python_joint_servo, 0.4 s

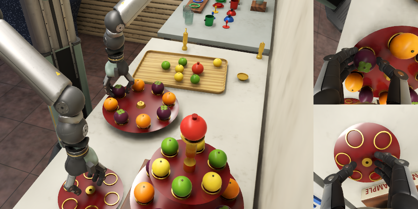R joints 78 30 -123 57 -51 11 31, 604 -333 845, 0 0 -100, -5 100 0, 43, tips 0 -32 145, 23 29 146, 0 29 146, -23 29 146. L joints 83 5 -128 109 -55 -18 58, 334 21 874, 0 0 -100, 67 74 0, 51, tips 0 33 145, 23 -27 146, 0 -35 147, -23 -28 146. Torso joints 889. Base. Camera 1129 -557 1585, -55 55 -63, 71 70 0
right.servo_j([1.369, 0.523, -2.152, 0.990, -0.893, 0.197, 0.537])
right.gripper.move(0.043)
right.move_thumb(0.000, -0.032, 0.145)
right.move_index(0.023, 0.029, 0.146)
right.move_middle(0.000, 0.029, 0.146)
right.move_ring(-0.023, 0.029, 0.146)
left.servo_j([1.457, 0.086, -2.230, 1.900, -0.958, -0.317, 1.018])
left.gripper.move(0.051)
left.move_thumb(0.000, 0.033, 0.145)
left.move_index(0.023, -0.027, 0.146)
left.move_middle(0.000, -0.035, 0.147)
left.move_ring(-0.023, -0.028, 0.146)
torso.move(0.889)
base.move(0.000, 0.000, 0.000)

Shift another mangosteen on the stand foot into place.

right.move_thumb(0.000, -0.031, 0.145)
right.move_index(0.023, 0.029, 0.147)
right.move_middle(0.000, 0.029, 0.147)
right.move_ring(-0.023, 0.029, 0.147)
left.servo_j([1.458, 0.088, -2.230, 1.903, -0.958, -0.318, 1.018])
left.gripper.move(0.057)
left.move_thumb(0.000, 0.038, 0.145)
left.move_index(0.023, -0.031, 0.146)
left.move_middle(0.000, -0.039, 0.147)
left.move_ring(-0.023, -0.033, 0.146)
